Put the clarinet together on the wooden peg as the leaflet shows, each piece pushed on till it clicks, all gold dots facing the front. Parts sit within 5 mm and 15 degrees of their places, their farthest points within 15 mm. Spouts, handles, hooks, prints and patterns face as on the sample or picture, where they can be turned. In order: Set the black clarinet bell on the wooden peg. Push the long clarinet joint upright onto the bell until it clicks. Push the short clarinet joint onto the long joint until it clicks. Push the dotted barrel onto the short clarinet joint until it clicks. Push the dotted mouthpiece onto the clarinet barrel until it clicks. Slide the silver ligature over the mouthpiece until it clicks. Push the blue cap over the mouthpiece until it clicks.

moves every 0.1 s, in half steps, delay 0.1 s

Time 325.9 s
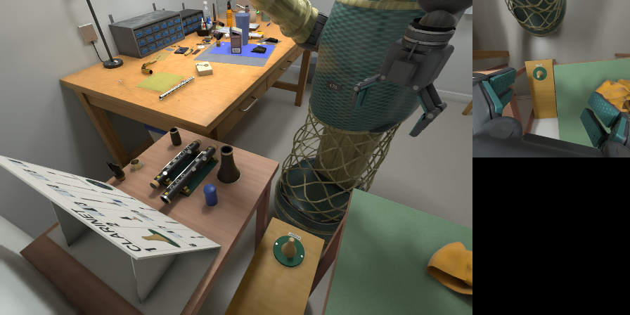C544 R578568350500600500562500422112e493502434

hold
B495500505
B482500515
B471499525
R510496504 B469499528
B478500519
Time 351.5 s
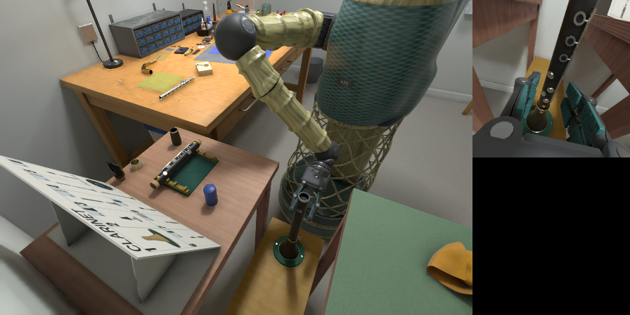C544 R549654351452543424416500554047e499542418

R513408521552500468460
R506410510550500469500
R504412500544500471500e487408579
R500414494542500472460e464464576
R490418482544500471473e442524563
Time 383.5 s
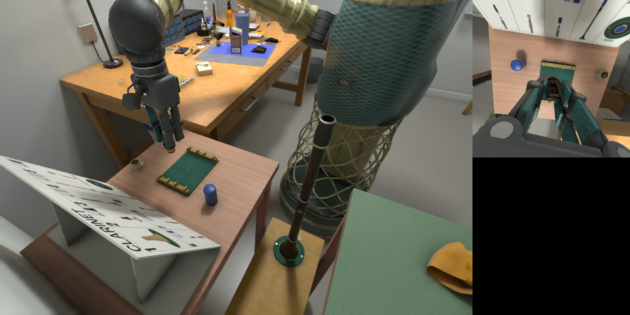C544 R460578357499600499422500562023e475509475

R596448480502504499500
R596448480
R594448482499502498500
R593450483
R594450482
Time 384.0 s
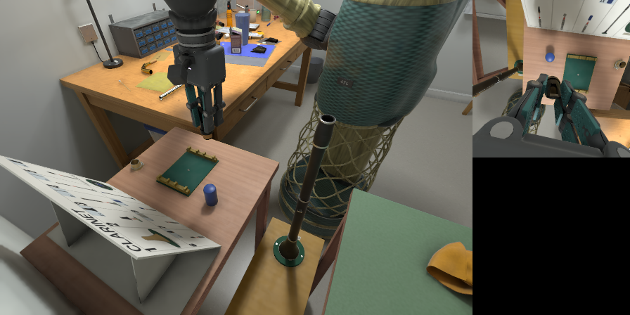C544 R486564352499600500423500564023e483498472

R596454482500502500500
R596452482
R596452482499502498500
R596454482
R598460481502502499500
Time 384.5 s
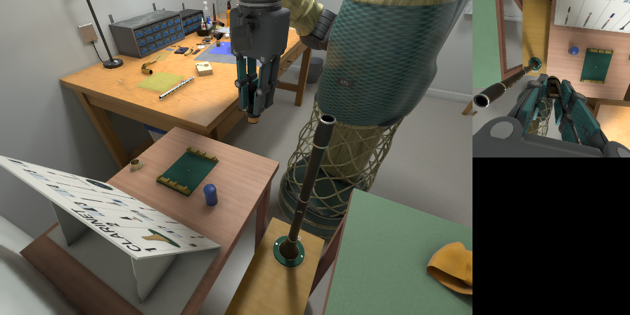C544 R512551347500600499424500565023e493488466

R598460481
R599466483500502500500
R597472483
R581488486499502498500
R562504487
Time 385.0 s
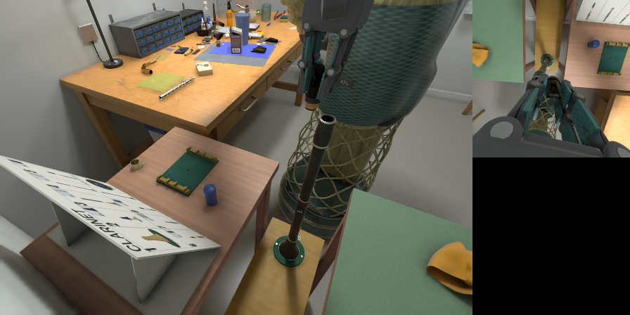C544 R538543343499600500425499566023e505480459

R536518492
R512522497
R503516501
hold
hold
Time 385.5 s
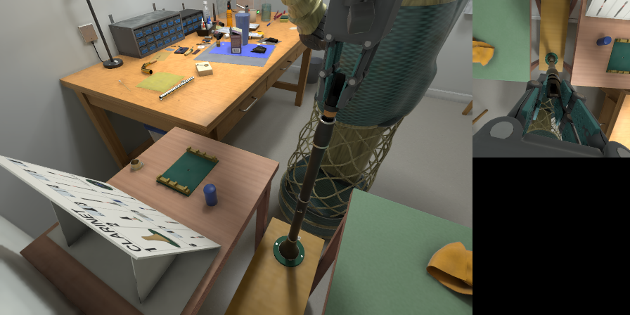C544 R544547341500600500426500567023e508479455

hold
R500502500
R499504503
R500506504
R502508504
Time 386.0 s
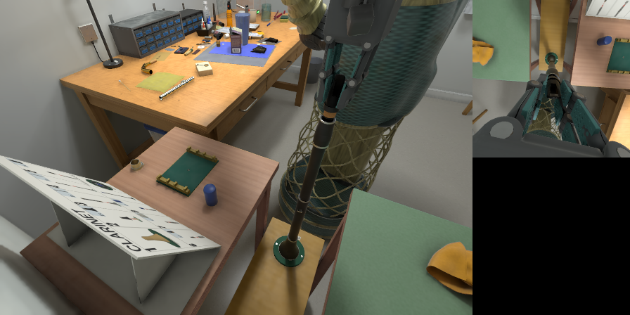C544 R544547342500600500426500567023e508479455

R502510504
R501510502
R500508500
R500508500
R502510499
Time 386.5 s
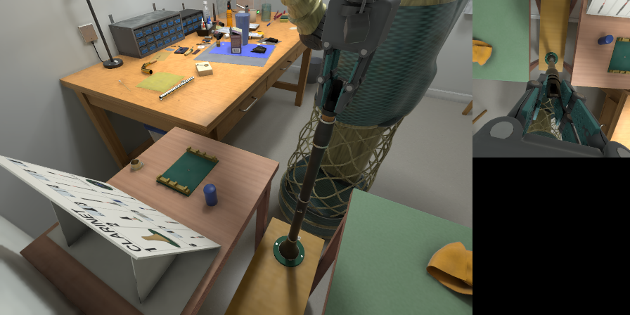C544 R544550342500600500426500567023e507480455

R502510499
R500510500
R500508500
R500506500
hold
